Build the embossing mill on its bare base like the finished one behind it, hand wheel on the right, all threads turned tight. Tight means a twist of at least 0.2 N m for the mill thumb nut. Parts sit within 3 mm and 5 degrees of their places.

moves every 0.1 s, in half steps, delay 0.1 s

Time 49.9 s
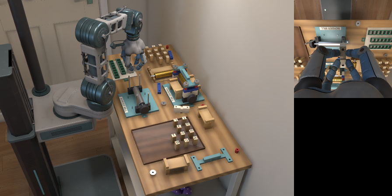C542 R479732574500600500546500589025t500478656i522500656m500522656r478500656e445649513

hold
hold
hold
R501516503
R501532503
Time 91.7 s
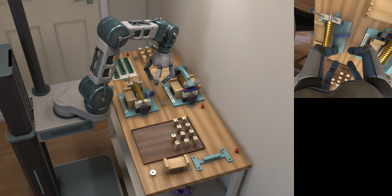C542 R507741562485599494597514480041t500471656i530500657m500531656r469500657e463654521

R491590550503496503500t500505499i490500497m500491497r510500497
R497592523m500491497
R499576508t500496502i506500502m500505502r495500502
R499550502r491500503
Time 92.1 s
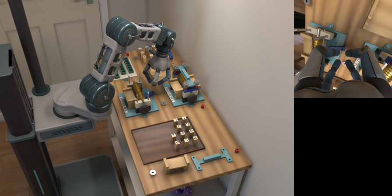C542 R505757572483598494597516483029t500475655i522500654m500523654r478500654e470659532

R500530500
hold
R500504500
hold
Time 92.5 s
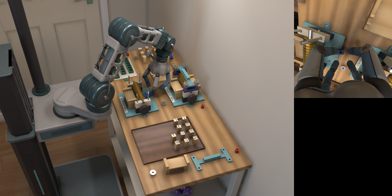C542 R505763572483598494597516483043t500469658i531500657m500531657r469500657e472661534

hold
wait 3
R500516500
R500532500
R500540500
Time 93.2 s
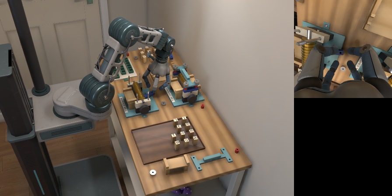C542 R505765572483598494597516483043t500469658i531500657m500531657r469500657e472661534

R501538498t500506500i495500500m500495500r505500500
R501528498t500502500i499500500m500499500r501500500
R500520500t500505498i493500498m500494498r506500498
Rt500506500i496500500m500496500r504500500
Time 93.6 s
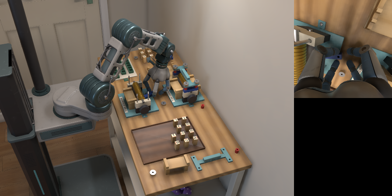C542 R505772572483598494597516483038t500472658i529500657m500529657r471500657e475664537

Rt500504501m500497501
R500500500t500503501i497500501m500498501r502500501
Rt500499500i496500501m500496501r498500501
Ri496500500m500495500r498500500
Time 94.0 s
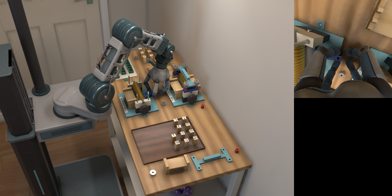C542 R505773572483598494597516483029t500476658i524500657m500525657r474500657e475664537

Rt500503499i499500499m500499499r503500499
Rt500507498i495500497m500495497r509500497
R504500495500508500500t500509496i491500495m500492495r513500495
R514500486500520500500t500508497i491500496m500491496r513500495
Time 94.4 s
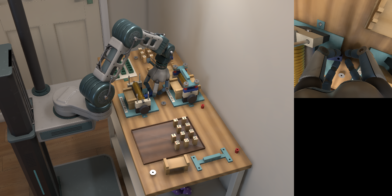C542 R505773572483598494597516483022t500479657i520500656m500520656r475500657e475665537

R520500478500528500500t500507497
R523500475500532500500
R520500478500530500500t500503499i501500500m500501500r506500498
R516500483500524500500t500500499m500502501r499500500
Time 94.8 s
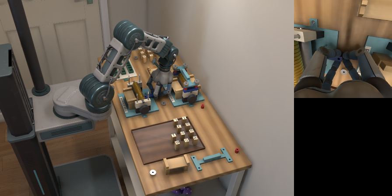C542 R509773569482598497593516466014t500480657i513500653m500513653r476500657e476664534

R512500487500516500500t500498500i504500501m500504501r498500500
Rt500496500i506500501m500506501r496500500
Rt500492501i510500502m500510502r494500500
Rt500491501i511500503m500511503r494500500
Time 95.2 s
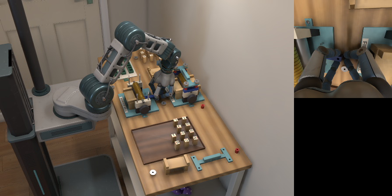C542 R511773566482598500588516455023t500476657i517500654m500518654r472500657e478664532

Rt500495501i510500503m500509503r498500500
Rt500498500i507500502m500507502
Ri505500501
Ri503500501
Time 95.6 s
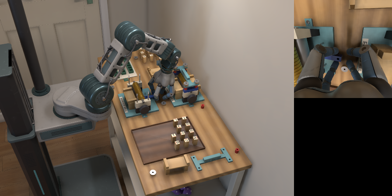C542 R511773566482598499588516455040t500469658i528500657m500529657r468500658e478664532

hold
R500496500
R500478500e491496490
R496458499t500499500i501500500m500502500e481488482
R481450493500502496500
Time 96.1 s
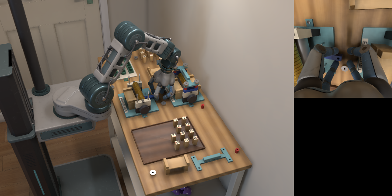C542 R511771566482598499588516455042t500469657i531500657m500530657r469500657e477664531

R466454488498504488500
R460470486497506486500
R463486485498506488500
R472496489499504491500
